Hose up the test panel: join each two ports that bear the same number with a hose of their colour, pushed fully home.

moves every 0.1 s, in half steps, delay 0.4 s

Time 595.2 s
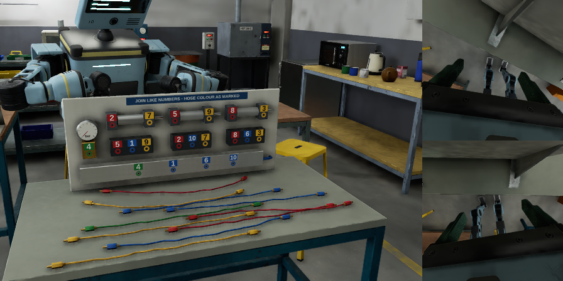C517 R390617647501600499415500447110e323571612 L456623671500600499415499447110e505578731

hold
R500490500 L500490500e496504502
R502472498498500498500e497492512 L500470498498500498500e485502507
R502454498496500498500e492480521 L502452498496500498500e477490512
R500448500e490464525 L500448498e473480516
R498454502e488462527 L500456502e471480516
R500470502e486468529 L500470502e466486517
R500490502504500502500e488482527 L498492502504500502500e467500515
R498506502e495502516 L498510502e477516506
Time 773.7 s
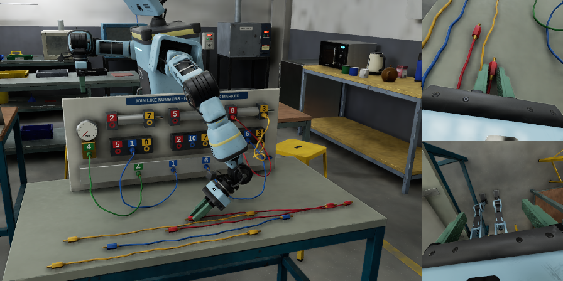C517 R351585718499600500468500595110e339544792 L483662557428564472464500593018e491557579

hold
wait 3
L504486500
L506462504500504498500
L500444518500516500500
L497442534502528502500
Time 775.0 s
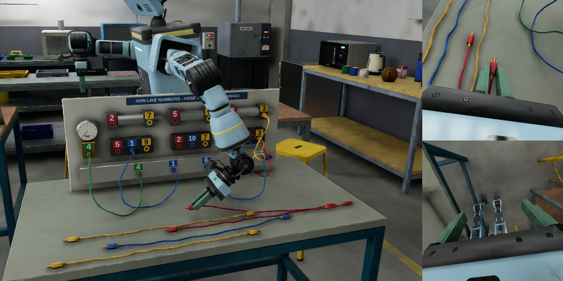C517 R351585717499600500468500595110e339544792 L484652561426564480474500597014e493546579

L490476543502538500500
L490476541500536502500
L492478542500536502500
L492478542502536500500
L490476543502536500500
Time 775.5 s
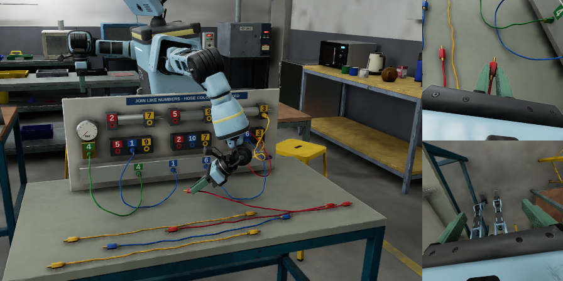C517 R351585717499600500468500595110e339544792 L481643573424565507509500600014e494537579

L490476541500538500500
L490476541500538500500
L490478541502536500500
L492478542502536500500
L492476542500536500500
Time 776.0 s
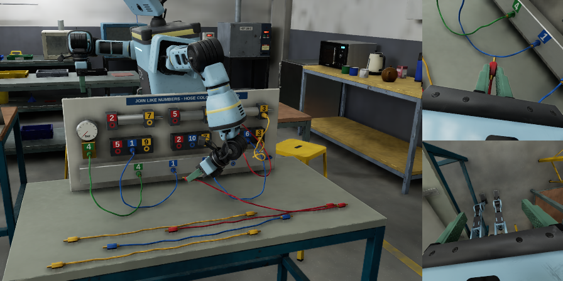C517 R351585717499600500468500595110e339544792 L479637585431564533543500590014e493529580

L490476543500536500500
L490478543500538500500
L490478545502538500500
L488476549502536500500
L487478553500534500500
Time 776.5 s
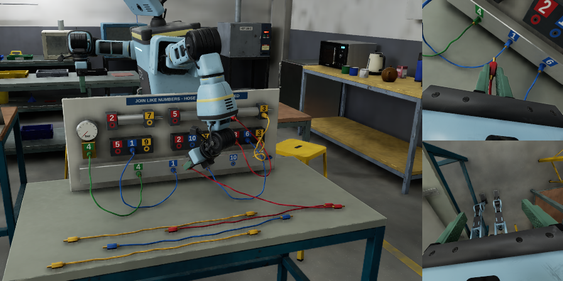C517 R351585717499600500468500595110e339544792 L476630597447564555572500570014e491521582

L485484557500528500500
L483490559502520500500
L486496549500510500500
L487500537
L492500519
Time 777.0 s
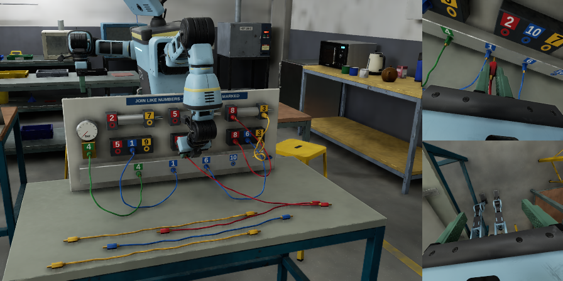C517 R351585717499600500468500595110e339544792 L473624611469565570591500541014e486512583

L497500506
hold
hold
hold
hold
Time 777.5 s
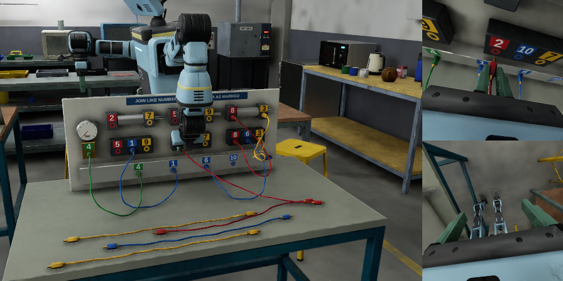C517 R351585717499600500468500595110e339544792 L470623622476565572595500532014e484510583

hold
hold
L500500504
L497498510502500502500
L497498512
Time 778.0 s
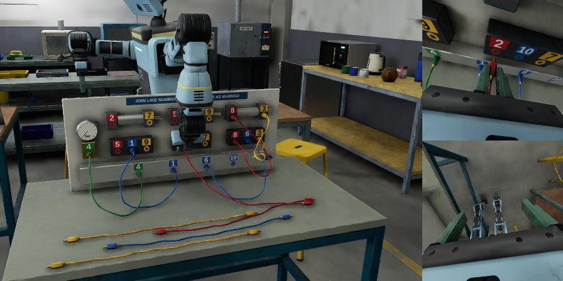C517 R351585717499600500468500595110e339544792 L470623622476565572595500532014e484510583

L497500512
L495500512
L495500512
L495498514
L497500514502500500500
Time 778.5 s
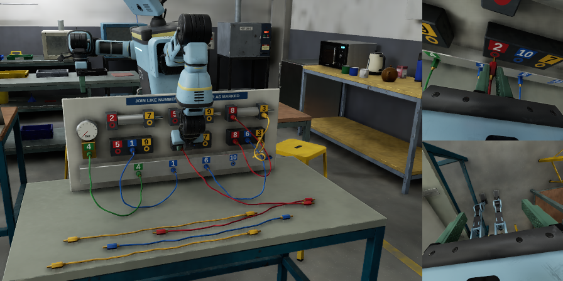C517 R351585717499600500468500595110e339544792 L469623624475564573595500532014e485511583

L497498512
hold
hold
hold
L492496521508500503500
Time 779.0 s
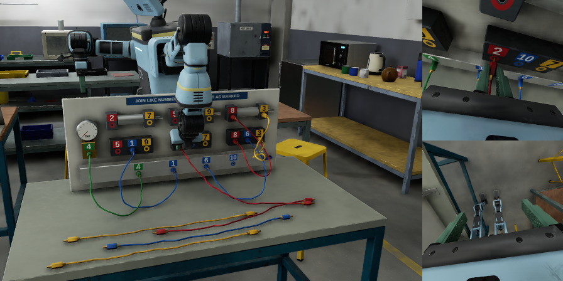C517 R351585717499600500468500595110e339544792 L468623627475564573595500532014e485511583

L489496535510500503500
L487494539512500503500
L486492543514500503500
L484492545514500505500
L484492547
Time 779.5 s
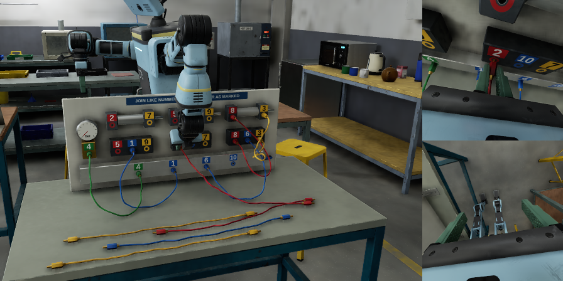C517 R352585717499600500468500595110e339544792 L468623628475563573595500532014e485511583

hold
hold
hold
hold
L486492545
